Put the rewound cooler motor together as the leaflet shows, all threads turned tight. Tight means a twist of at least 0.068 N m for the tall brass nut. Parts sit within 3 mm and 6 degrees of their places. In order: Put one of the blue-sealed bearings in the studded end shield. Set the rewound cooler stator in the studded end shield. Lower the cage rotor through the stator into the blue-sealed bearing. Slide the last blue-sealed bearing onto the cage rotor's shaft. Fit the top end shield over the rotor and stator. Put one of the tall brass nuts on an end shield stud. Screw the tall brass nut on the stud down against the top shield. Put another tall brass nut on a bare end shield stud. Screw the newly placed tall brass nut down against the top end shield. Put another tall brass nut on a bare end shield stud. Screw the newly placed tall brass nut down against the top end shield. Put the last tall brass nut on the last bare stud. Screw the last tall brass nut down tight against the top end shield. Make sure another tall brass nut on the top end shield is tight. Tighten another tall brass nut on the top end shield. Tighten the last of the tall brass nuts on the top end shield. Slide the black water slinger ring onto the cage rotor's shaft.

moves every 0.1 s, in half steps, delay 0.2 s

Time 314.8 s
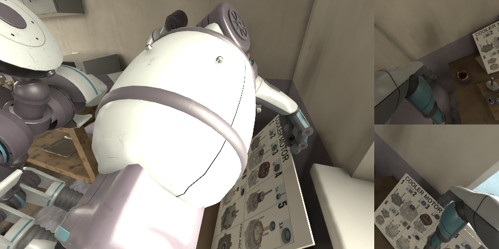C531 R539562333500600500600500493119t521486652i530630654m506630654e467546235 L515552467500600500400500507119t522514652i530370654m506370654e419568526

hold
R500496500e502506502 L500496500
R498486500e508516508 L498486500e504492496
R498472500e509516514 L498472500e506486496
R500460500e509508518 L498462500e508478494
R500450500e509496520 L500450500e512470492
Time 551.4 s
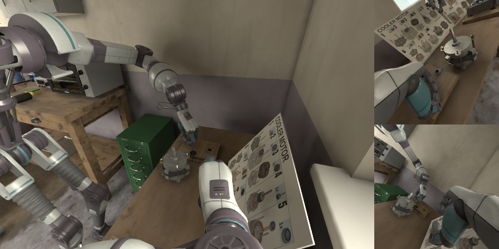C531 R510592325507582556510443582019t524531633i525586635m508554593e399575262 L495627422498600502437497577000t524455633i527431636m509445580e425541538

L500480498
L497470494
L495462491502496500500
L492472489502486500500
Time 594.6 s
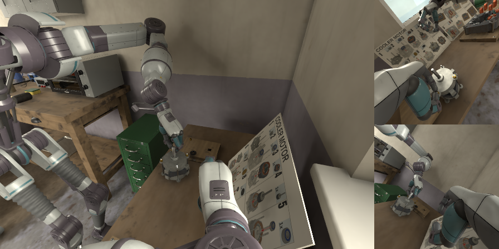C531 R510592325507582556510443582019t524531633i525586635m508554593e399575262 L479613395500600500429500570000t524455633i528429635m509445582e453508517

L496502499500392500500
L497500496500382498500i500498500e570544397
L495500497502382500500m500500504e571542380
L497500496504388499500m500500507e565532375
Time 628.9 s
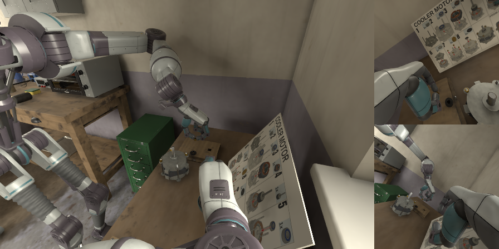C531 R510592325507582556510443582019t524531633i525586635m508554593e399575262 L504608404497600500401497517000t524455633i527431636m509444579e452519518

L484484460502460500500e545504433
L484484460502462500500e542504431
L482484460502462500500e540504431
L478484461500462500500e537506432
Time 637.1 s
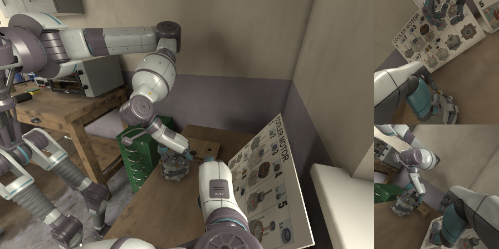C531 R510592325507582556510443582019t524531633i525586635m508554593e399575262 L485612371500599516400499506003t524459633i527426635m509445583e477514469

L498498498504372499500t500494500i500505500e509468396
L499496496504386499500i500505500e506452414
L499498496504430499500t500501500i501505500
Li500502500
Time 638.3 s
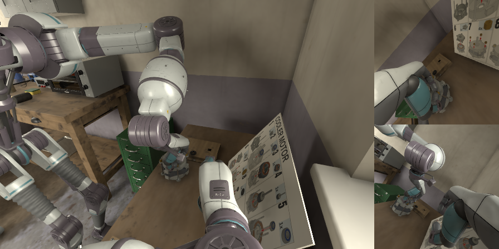C531 R510592325507582556510443582019t524531633i525586635m508554593e399576262 L483612370485598509450500414000t524455633i527430636m509446588e480509443

L503500504498626500500e487442575
L501500504498626500500t502492496i501508496m500499497e481444592
L500500502498626500500e477454604
L500500502498624502500t502491496m500499497e472462611
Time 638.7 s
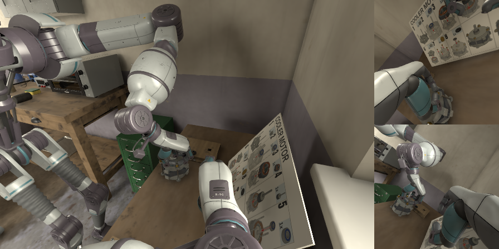C531 R510592325507582556510443582019t524531633i525586635m508554593e399576262 L484612370495598517404500472000t524455634i527431636m509446583e479498452

L500500502498612502500t501494497i501505497m500500499e472466599
L500500502496570501500t500499499i500502499m500500501
L498500502496526501500t500501500i500501500e490514542
L498500500498490502500t500502501i500499500e499552536
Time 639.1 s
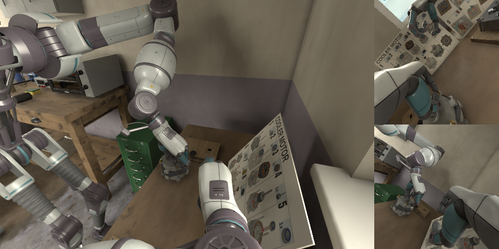C531 R510592325507582556510443582019t524531633i525586635m508554593e399576262 L486612370511598515422499562000t524454633i527430636m509445580e474489471

L498502500498462502500t500503501e507572519
L498502502498424500500t500503500i500499499
L498504502500396500500t500504500i500496500m500501503e527558423
L498502498502380500500i499495499m500501504e529550397
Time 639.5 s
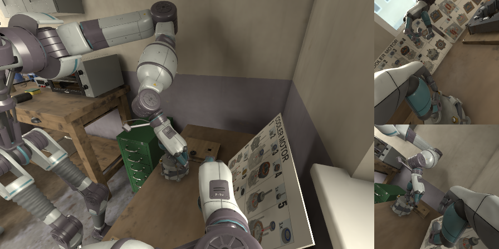C531 R510592325507582556510443582019t524531633i525586635m508554593e399575262 L486612370512598514426500567000t524455634i527429636m509445581e473496477

L497500496502374500500m500501504e524548389
L495502497504372499500i500499500m500500505e520540390
L498500498504372497500t500496499i500502500m500500508e514540403
L498500498504372499500t500494499i501505500e508538418
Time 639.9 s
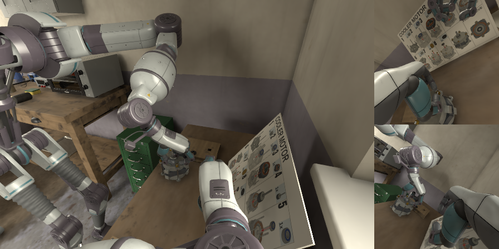C531 R510592325507582556510443582019t524531633i525586635m508554593e399575262 L485612371499599516400499501003t524459634i526425635m509446584e479507461

L498500498504380499500t500495500i501505500e504540443
L499498496504420499500t500497500i501505500
L500502498502464502500t500502500i500505500
L500500500502492502500i500502500
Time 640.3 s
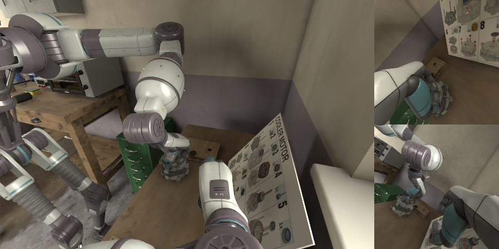C531 R510592325507582556510443582019t524531633i525586635m508554593e399576262 L483612370487599510436499423000t524456633i527427635m509446592e480515447

L500500502502504500500t500498498i500503498m500500499
L498500500500516500500t501494497i501504497m500500496
L500500500500534500500t501492497i501506496
L500500500500570500500m500500496e498464516
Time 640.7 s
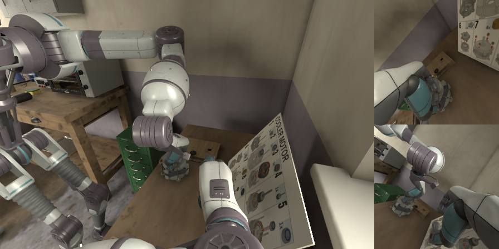C531 R510592325507582556510443582019t524531633i525586635m508554593e399576262 L483612370484598507457500410000t524457633i527431636m509446593e480517445

L500500502500604500500t501492497m500500496e496446531
L500500502498622500500i501507496m500500496e493438552
L500500502498626500500m500500496e491440574
L502500502498628500500m500500496e483446593
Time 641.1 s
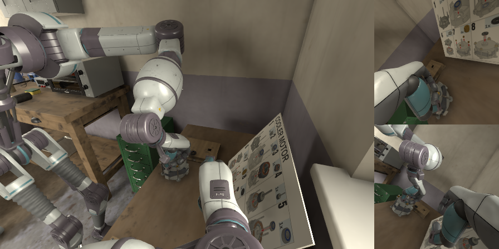C531 R510592325507582556510443582019t524531633i525586635m508554593e399575263 L484612370488598513429500430000t523455633i527430635m509446588e480511448

L502500502498628500500e477448604
L500498502498624500500m500500496
L500500502498616500500t502494497i501506497m500500498e467466608
L500498502496580501500t500498499i500503499m500500501
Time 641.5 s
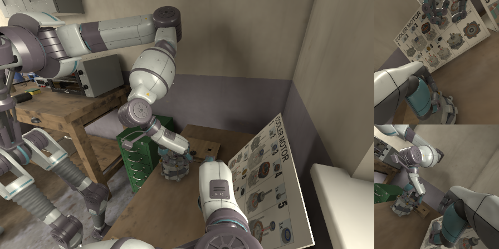C531 R510591325507582556509443582019t524531633i525586635m508554593e399575262 L485612371504598518403500522000t523455633i527431635m509446582e477499464

Lt500501500i500501500e486500542
L496504501498494502500t499503501i500499500e498546529
L498504500498468502500t499504501i499496501m500500501e503572520
L500504502500434502500m500500501
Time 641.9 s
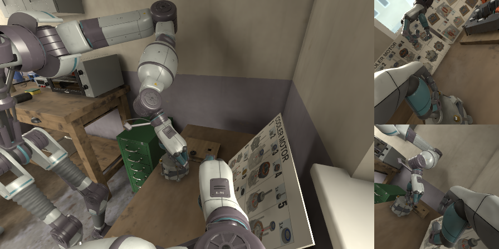C531 R510592325507582556510443582019t524531633i525586635m508554593e399575263 L486612370513598513430501571000t524453632i528432634m509446582e473494478

L498506502500402500500t500504500i499495500m500500504e528560427
L498502500502382500500i499495501m500500504e531550394
L498502498502374500500t501502500m500500504e526552389
L497500496504374497500m500500505e522538390
